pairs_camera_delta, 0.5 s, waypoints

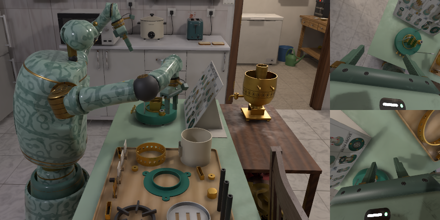R 28 -4 1383, -1 91 41, -59 33 -73, 48. L -192 -349 1662, 41 80 44, 18 40 -90, 110. Base. Camera 705, 1 -91 -41

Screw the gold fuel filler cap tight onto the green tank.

R: position x=+37 y=+47 z=-108 rotation rx=-0.3 ry=+8.9 rz=+4.5 | L: position x=+0 y=+0 z=-1 rotation rx=+0.0 ry=-0.2 rz=+0.4 | base forward=+0 left=+0 turn_left=+0.0
